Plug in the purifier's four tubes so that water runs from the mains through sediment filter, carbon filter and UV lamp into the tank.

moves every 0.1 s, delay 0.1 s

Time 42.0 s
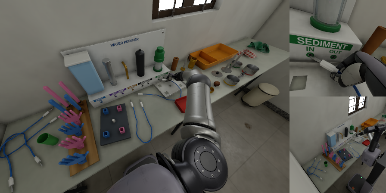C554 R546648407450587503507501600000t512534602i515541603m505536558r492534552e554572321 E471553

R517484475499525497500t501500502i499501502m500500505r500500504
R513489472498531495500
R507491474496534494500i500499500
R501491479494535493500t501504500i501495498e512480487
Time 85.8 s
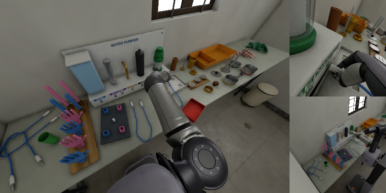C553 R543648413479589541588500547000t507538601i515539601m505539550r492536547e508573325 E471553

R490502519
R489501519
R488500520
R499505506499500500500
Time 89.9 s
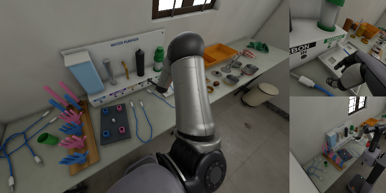C553 R521638375466589531567500574014t513520605i512558605m506536562r492534556e525532314 E471553

R488511494
hold
hold
hold
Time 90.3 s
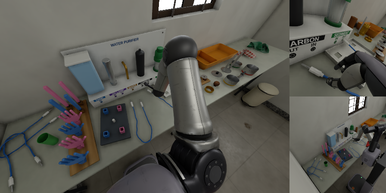C554 R517642373465589530566501575014t513520605i512558605m506536562r492534556e522535315 E471553

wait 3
R500500499
hold
hold
R500499499
hold
hold
R497502502500498499500
R493506505500497499500
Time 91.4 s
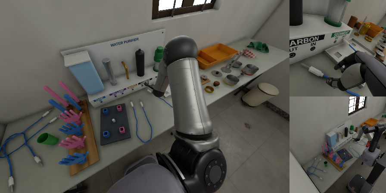C553 R517642373465589530566501575014t513520605i512558605m506536562r492534556e522535315 E471553

R488512509500495499500
R485516512501495500500
R486518511501496500500
R489517509501497500500
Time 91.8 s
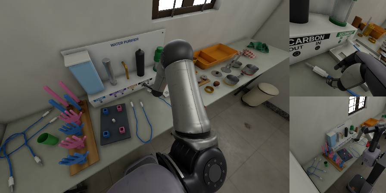C553 R514645376465589528562500578014t513520605i512558605m506536562r492534556e521538317 E471553

R491515505
R493512503
R496508501500500500500
hold
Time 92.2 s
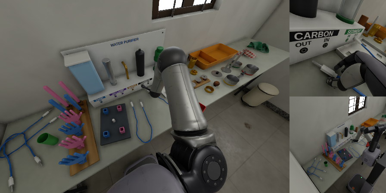C554 R511651378464589528560500580014t513520605i512558605m506536562r492534556e519544319 E471553

hold
R499502500
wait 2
Rt500505500i501495500
hold
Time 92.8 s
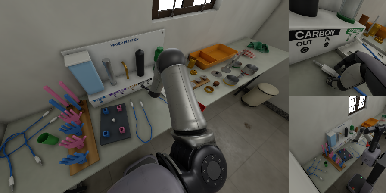C553 R510651379464589528560500580014t513521604i512558605m506536562r492534556e519545320 E471553

Ri501494500
Rt500505500i500495500
Rt499505500i500495500
Rt499505500i500494500
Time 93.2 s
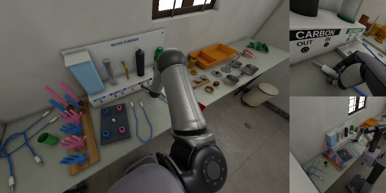C553 R510651379464589527560500580008t513523605i513552606m506536562r492534556e519545320 E471553

Rt499506500i500494500
Rt500506498i501495498
Rt500514495i502488494m500500498r500500498
Rt501522491i504481490m500500497
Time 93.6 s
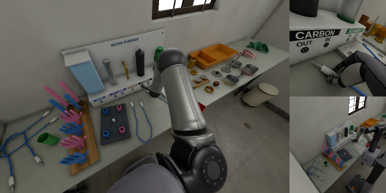C553 R510651379464589528560500580005t514525605i513549606m506536562r492534556e519545320 E471553

Rt501523491i504480491r500500497
Rm500500497
R500500500500501499500i504481492m500500497r500500498
R500496500500503499500i504481491r500500498
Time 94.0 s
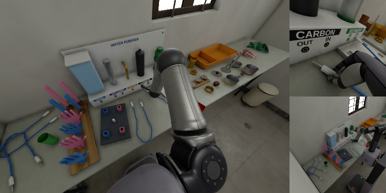C553 R510651379464589527560500580003t514526604i513548605m506537559r492534553e519545320 E471553

R500490499499507499500m500500497r500500498
R501482498499511499500t501518494i503483493r500500498
R503479498498516498500t501512496i502489496m500500497r500500498
R506482499498519497500t501510497i502491497r500500498e452492479
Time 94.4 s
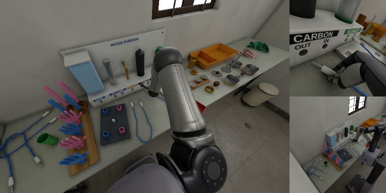C554 R510649378466590529565500576003t513526604i514548605m506537556r492534551e515543317 E471553

R508487500498521497500m500500498r500501498e444503477
R509491502498521497500t502511497i501490496m500501498e441514476
R506494503499518498500t501510497i500491496r500501499e450518479
R503495504499514499500r500501499e466516486
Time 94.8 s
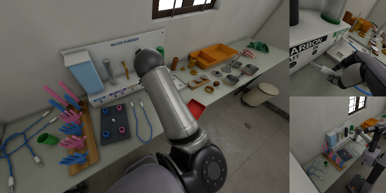C553 R514644379476591533581500559004t513526604i514548606m506537553r492534548e499542311 E471553

R500497502t502510497i501491497e483510493
Rr500501499e494504497
R500499499500502500500
R500499499
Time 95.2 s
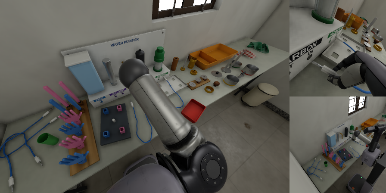C553 R515644380481592534587500549004t513526604i513549605m506538553r492535547e490546307 E471553

hold
hold
R499499502500504500500
R498499504499508499500
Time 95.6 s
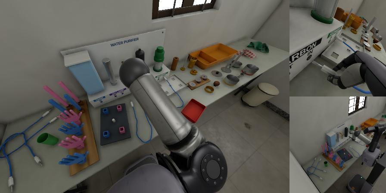C553 R515643380481592534588500548004t513526604i513549605m506538553r492536547e491546307 E471553

R497499505498508499500
R497500504
R497499504499502500500
R496499504
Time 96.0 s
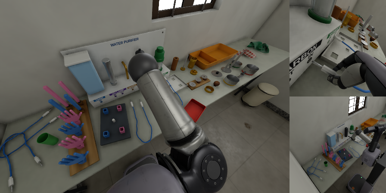C554 R514644382485593534591500542004t513526604i513549605m506538553r492536547e497544311 E471553

R496499504
R497499504
hold
hold
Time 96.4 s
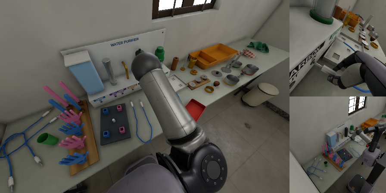C553 R513644384485593534591500541004t513526604i513549605m506538553r492536547e499545312 E471553

hold
hold
R498499502t502508498
R496499504501500500500i501491497
R496502505502499501500t502507498i501492497
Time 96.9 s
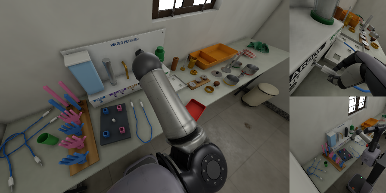C553 R513644385485593534591500541004t513526604i513549605m506538553r492536547e500545313 E471553

R497505504504498502500m500500501
R497508504505496503500i501493498r500500501e478516494
R496509504506495503500t503509498i501492497e472520491
R495510504506495503500t503510498i501491497e471524490
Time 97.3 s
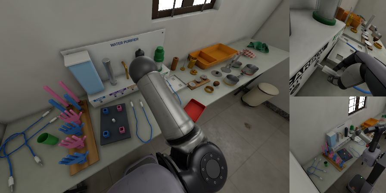C553 R512645387482591538590500544005t512526604i513549605m506538553r492536547e497547313 E471553

R495510503505496502500t502508498i501492497r500500499
R497506501t501502499i500498499
Rt499501500i500499500r499500500
R500497498m500500501r500500501
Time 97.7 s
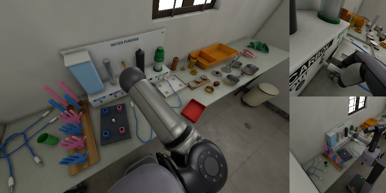C554 R511648387478588541588500548000t514532603i514543603m506538553r492536547e489555309 E471553

R501495497e500496499
Re501495499
Rt499502499i500498499
hold
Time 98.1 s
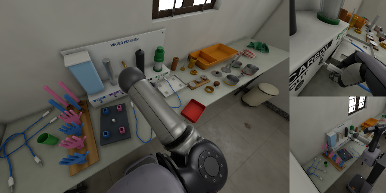C554 R511648387478588541588500548000t514532603i514543604m506538554r492536548e488554309 E471553

Rt500503499i501497499
Rt501504499i501496499
Rt500506498i501494498m500500499
Rt501514494i502486493m500499500
R499498499t503526487i505475485e503498502
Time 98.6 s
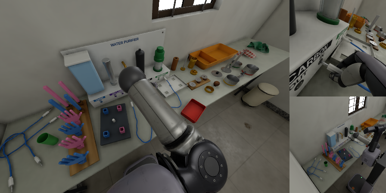C554 R511647387478588541588500548000t513533603i515542604m506538554r492536548e488554309 E471553

R498498500t504531481i506471479e506495503
R496498503m500501500r500500499e510495506
R495498505t506534477i507469475e510498507
R494498507t509537473i509466470e510499507
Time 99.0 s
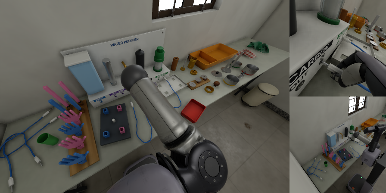C554 R510648387478588541588500548000t511535602i515540603m506538553r492536548e490553310 E471553

R493497509t510539468i510463464
R492497510
R492497510t512537470m500499500
R493497509i510464465
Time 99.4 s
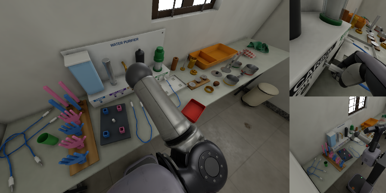C553 R509648390478589541588500547000t508538601i515540602m506539552r492536547e493553312 E471553

R492496509501499501500
R491496511i510464466
R491497512
R490497513
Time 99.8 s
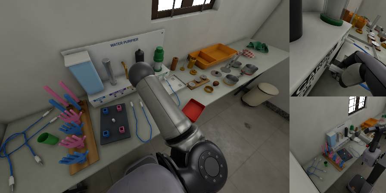C553 R508648392478588541588500547000t508538601i515539602m506539551r492536547e495553315 E471553

R489497514
R491497512
R492496510
R492496511
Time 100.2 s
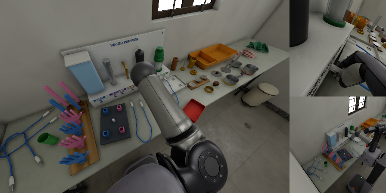C553 R507648393478588541588500547000t508538600i515539602m506539551r492536547e497554316 E471553

hold
hold
R493497509
R495497505502498500500
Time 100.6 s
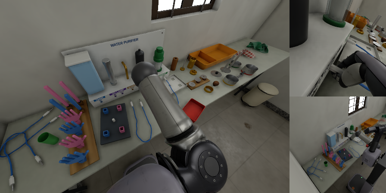C553 R507648394478588541588500547000t508538600i515539602m506539551r492536547e497554317 E471553

R498497501502498501500
R500497497503499501500
R501496495
R501496495
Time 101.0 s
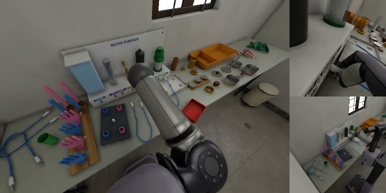C554 R508648392477587543588500548000t508538600i515540602m506539551r492536547e495554313 E471553

hold
R501496496
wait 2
R501497497t512536472i510465467m499500502
R500498498t509527483i506473480r500499502
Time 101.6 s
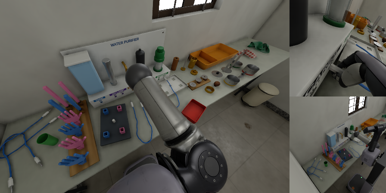C554 R508648391477587543588500548000t508538601i515540602m506539551r492536547e494554311 E471553

R500498499t506504498i501496497m500499505r500499504
Rt505486504i498516503m500498508r500500506
R502494497t505483504i498519503m500498509r500499507
R503488494t504482503i497519502m499499508r500499507
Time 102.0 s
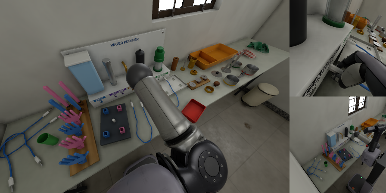C553 R508648392477587543588500547000t511531603i514547604m506537555r492535551e494554313 E471553

R506480489t501491501i499509501m499500505r500499505e495482490
R510472483500499500500t500498500i500501500m500500503r500500502e502469489
R520468475499498499500e511461490
R531470467498496499500r500500499e528454493
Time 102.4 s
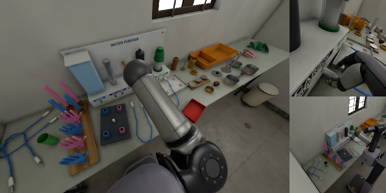C554 R510641388477587543588500548016t513519605i513560605m505537562r492534556e493549310 E471553

R541475462497495498500e546452497
R545480458496493498500e560454499
R547484457496492498500e565459497
R548486456496492498500e565465493
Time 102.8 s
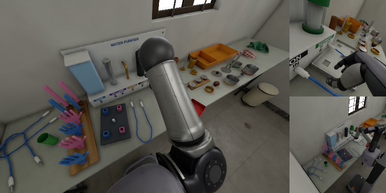C554 R524633376476589539585499553015t513520605i513559605m505537562r492534556e505533309 E471553

R549490457496493498500e565473491
R550494459497493498500
R550499461497494498500
R551503463498495499500
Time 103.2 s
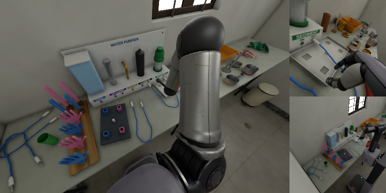C553 R541630362475591534580500560015t513520605i513559605m505537562r492534555e528523306 E471553

R551505464498495499500
R551507465499495499500
R551508466499495499500e549504483
R551508466499496499500e536505487
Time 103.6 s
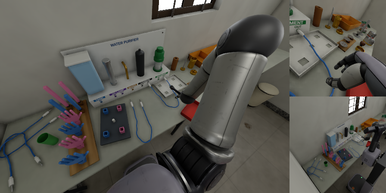C553 R558632351474592531576500564015t513520605i513559605m505537562r492534555e549521301 E471553

R550508466499496499500e524505492
R548509468499496499500e517508499
R537515475499496499500e511515509
R525522485e508522517
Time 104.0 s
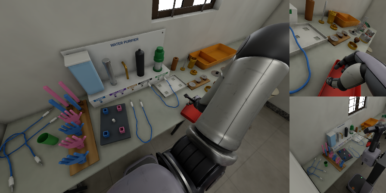C553 R575635340474592529573500568015t513520605i513559605m505537562r492534555e559523298 E471553

R511526495
R503527502
R498524504
R497519503
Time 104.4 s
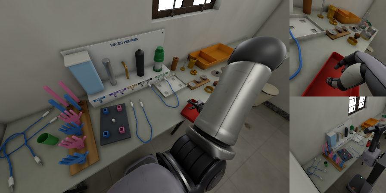C553 R579644338473592527572500569015t513520605i513559605m505537562r492534555e562531303 E471553

R497512502
hold
hold
hold
